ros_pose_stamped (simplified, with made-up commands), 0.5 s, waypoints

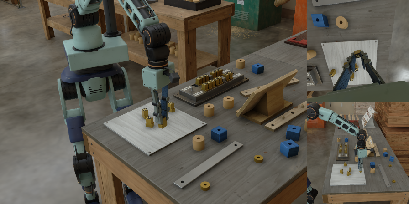R 633 137 89, 0 0 -100, 54 -84 1, 19. Base. Camera 1637 -174 704, -85 24 -47, 31 95 -7
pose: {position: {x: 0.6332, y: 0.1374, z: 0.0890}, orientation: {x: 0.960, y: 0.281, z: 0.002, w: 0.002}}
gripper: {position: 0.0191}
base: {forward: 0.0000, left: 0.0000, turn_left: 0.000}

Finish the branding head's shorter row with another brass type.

pose: {position: {x: 0.5165, y: 0.2377, z: 0.1158}, orientation: {x: 0.836, y: 0.549, z: 0.004, w: 0.000}}
gripper: {position: 0.0116}
base: {forward: 0.0000, left: 0.0001, turn_left: 0.000}
